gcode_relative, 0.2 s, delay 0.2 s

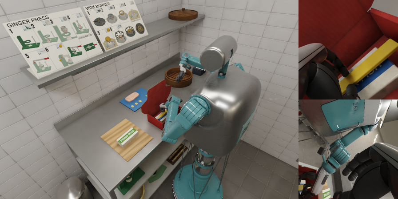R 435 -193 272, 13 66 -73, -71 58 39, 34, tips 15 22 124, 21 71 126, 4 71 125. L 413 -2 45, -1 1 -100, -100 -2 1, 8, tips 18 -30 106, 18 -63 108, 6 -45 63. Base. Camera -252 788 1027, 57 -54 -62, -72 -69 -6

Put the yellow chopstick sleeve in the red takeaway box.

T1 G91 G1 X0.0 Y0.0 Z0.0 A0.0 B0.0 C0.0 S33.9
T2 G91 G1 X0.1 Y0.0 Z-0.9 A0.0 B0.0 C0.0 S7.2
T2 M100 (thumb) 0.3 2.6 1.1
T2 M100 (index) -0.7 -5.5 2.4
